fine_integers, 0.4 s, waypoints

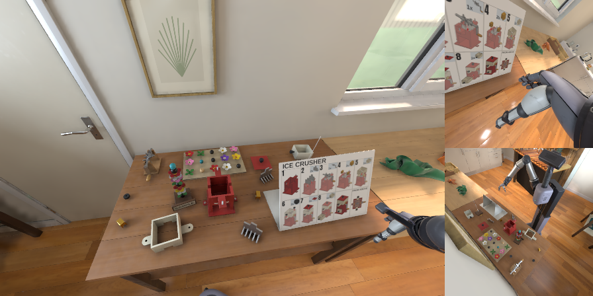R 460 -344 219, 2 14 -99, 82 -57 -6, 81, tips 13 -10 103, 18 89 104, 3 90 105, -11 90 102. Base. Head 22 42. Camera 128 29 696, 69 27 -67, 37 -93 0
46023,-34442,21949,-26889,-13929,-1224,8060,1254,-1040,10328,1773,8901,10426,333,8963,10528,-1053,8992,10217,0,0,0,3778,7367

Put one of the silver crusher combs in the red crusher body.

44656,-28214,20082,-28230,-12154,-300,8060,1251,-1032,10330,1776,8897,10428,329,8961,10529,-1056,8988,10219,0,0,0,3778,7367
